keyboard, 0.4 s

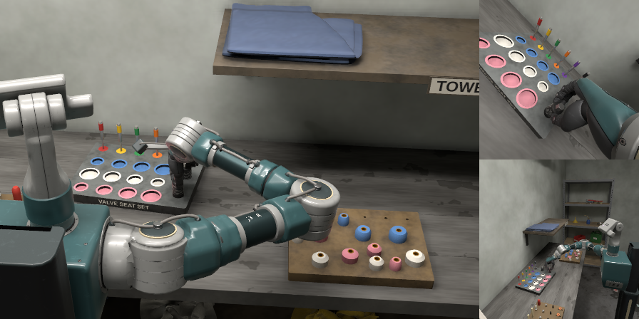R -130 989 1369, -1 100 4, -15 -4 99, 20, tips 15 29 124, 24 64 126, 6 63 125, -10 43 56, -22 41 51. Base. Camera 1058, 1 56 83, 100 -2 0

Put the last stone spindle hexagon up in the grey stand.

> f10 x15
